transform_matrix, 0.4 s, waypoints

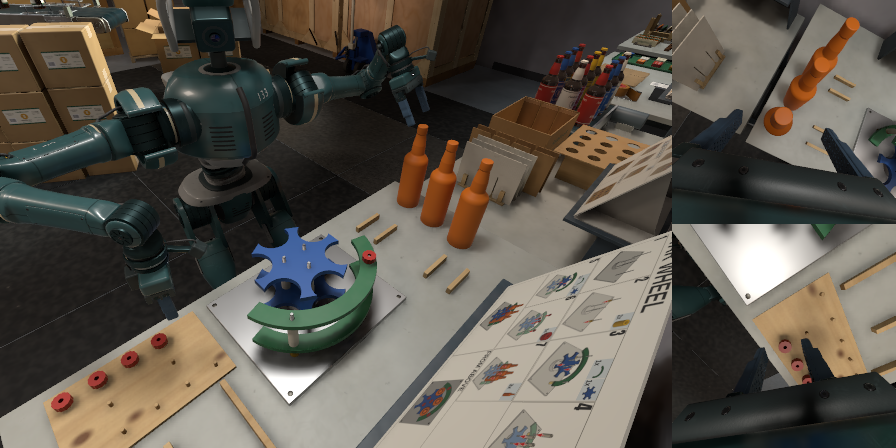R 387 -332 132, 1 0 -100, 98 -21 0, 48. L 313 453 303, 50 18 -85, 35 -94 0, 110. Base. Camera 919 -362 724, -57 49 -65, 63 78 3
right matrix: 0.206 0.979 0.005 0.387 0.979 -0.206 0.002 -0.332 0.003 0.005 -1.000 0.132; gripper: 0.048
left matrix: 0.795 0.349 0.496 0.313 0.298 -0.937 0.181 0.453 0.528 0.003 -0.849 0.303; gripper: 0.110
base: 0.000 0.000 0.000

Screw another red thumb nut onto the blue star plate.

right matrix: -0.437 0.899 0.003 0.369 0.899 0.437 0.002 -0.377 0.000 0.004 -1.000 0.066
left matrix: 0.795 0.349 0.496 0.313 0.298 -0.937 0.182 0.453 0.528 0.003 -0.849 0.303
